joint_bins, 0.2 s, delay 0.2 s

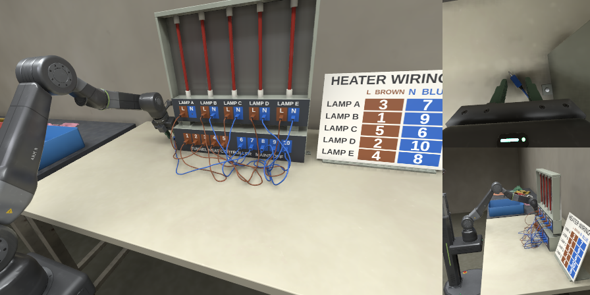R joints -2 52 57 -2 46 6, 793 -41 19, 42 -1 -91, -4 -100 0, 39. Torso joints 322. Base. Camera -26 -640 430, 82 35 -45, 35 -93 -9

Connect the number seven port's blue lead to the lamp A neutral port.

128 128 128 128 128 128 0 128 128 128 128
